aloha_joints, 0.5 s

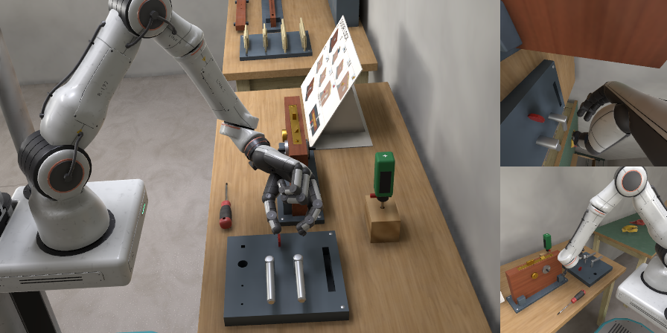R joints -37 38 118 -104 89 62, 529 36 138, -11 -87 -49, 98 -18 10, 36, tips 21 38 176, 33 95 178, 9 95 178, -14 57 94, -30 55 85. Torso joints 567. Base. Camera 503 -978 1021, -4 82 -57, 100 0 -8
[-0.644, 0.664, 2.055, -1.810, 1.551, 1.086, 0.26, 0.021, 0.038, 0.176, 0.033, 0.095, 0.178, 0.009, 0.095, 0.178, -0.014, 0.057, 0.094, -0.030, 0.055, 0.085, 0.567, 0.000, 0.000, 0.000]

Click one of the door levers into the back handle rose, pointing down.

[-0.609, 0.781, 2.079, -1.988, 1.503, 1.073, 0.26, 0.022, 0.038, 0.176, 0.033, 0.094, 0.178, 0.009, 0.095, 0.178, -0.014, 0.058, 0.093, -0.030, 0.055, 0.085, 0.567, 0.000, 0.000, 0.000]
